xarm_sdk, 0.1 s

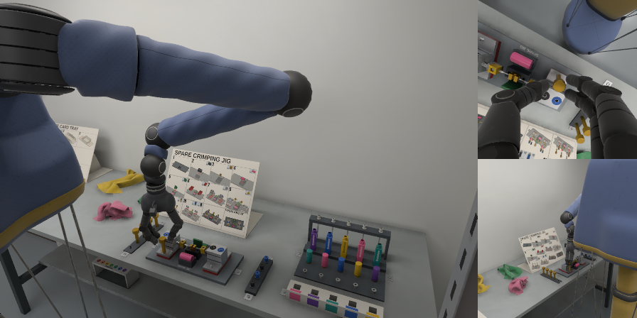R 408 -160 900, 0 0 -100, -40 92 0, 28, tips 0 -26 177, 15 25 178, -15 25 178. Base. Camera -276 -783 1543, 83 40 -38, 42 -91 -3
arm.set_servo_cartesian([408.3, -159.6, 899.5, 179.8, -0.1, -156.4])
arm.set_gripper_position(158)
arm.move_thumb(0.0, -26.3, 176.8)
arm.move_index(15.2, 24.5, 178.1)
arm.move_middle(-15.2, 24.6, 177.8)
base.move(0.0, 0.0, 0.0)

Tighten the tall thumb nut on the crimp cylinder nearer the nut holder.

arm.set_servo_cartesian([408.6, -159.7, 900.3, 180.5, 0.0, -157.4])
arm.set_gripper_position(107)
arm.move_thumb(0.0, -21.3, 176.8)
arm.move_index(15.2, 19.5, 178.1)
arm.move_middle(-15.2, 20.6, 177.8)
